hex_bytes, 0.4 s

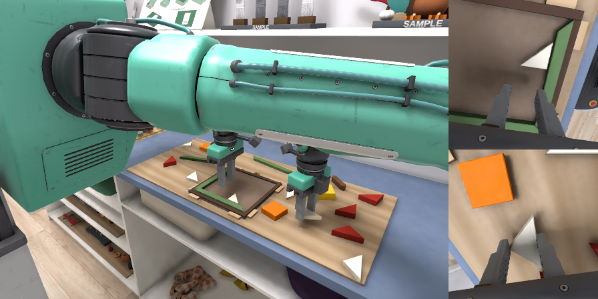R 199 439 582, 0 100 0, 79 0 62, 35. L -3 418 715, 0 100 1, -64 0 -77, 31. Base. Camera 484, -1 41 91, 100 2 0

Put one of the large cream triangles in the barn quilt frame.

95179374380380A8D3C457BA3F47FF7EB811876B8D800800800
